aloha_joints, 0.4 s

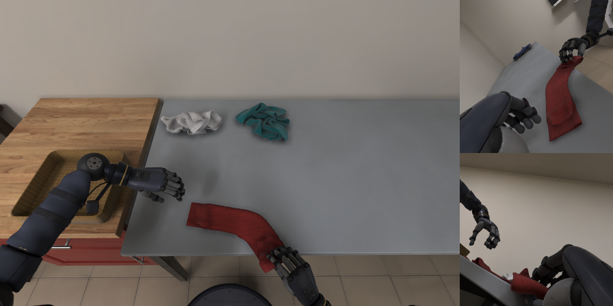R joints -37 13 -8 84 -23 67 22, 263 -121 806, 74 58 -34, 27 20 94, 10, tips 16 37 122, 21 61 124, 4 63 124, -13 62 122, -28 63 109. L joints 10 41 -19 96 97 -76 -77, 418 185 878, 0 -34 -94, 0 94 -34, 50, tips 15 -15 124, 21 -79 126, 4 -79 125, -12 -79 122, -28 -82 109. Torso joints 773. Base. Head 0 52. Camera 125 0 1477, 62 0 -79, 0 -100 0
[0.181, 0.709, -0.330, 1.683, 1.685, -1.329, -1.351, 0.52, 0.015, -0.015, 0.124, 0.021, -0.079, 0.126, 0.004, -0.079, 0.125, -0.012, -0.079, 0.122, -0.028, -0.082, 0.109, -0.646, 0.225, -0.137, 1.471, -0.395, 1.165, 0.392, 0.10, 0.016, 0.037, 0.122, 0.021, 0.061, 0.124, 0.004, 0.063, 0.124, -0.013, 0.062, 0.122, -0.028, 0.063, 0.109, 0.773, 0.000, 0.000, 0.000, 0.002, 0.907]

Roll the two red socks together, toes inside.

[0.180, 0.709, -0.330, 1.684, 1.685, -1.329, -1.351, 0.52, 0.015, -0.015, 0.124, 0.021, -0.080, 0.126, 0.004, -0.080, 0.125, -0.012, -0.080, 0.122, -0.028, -0.082, 0.109, -0.658, 0.230, -0.135, 1.493, -0.393, 1.155, 0.397, 0.00, 0.019, 0.066, 0.109, 0.020, 0.043, 0.118, 0.005, 0.052, 0.121, -0.013, 0.057, 0.122, -0.028, 0.060, 0.109, 0.773, 0.000, 0.000, 0.000, 0.001, 0.907]
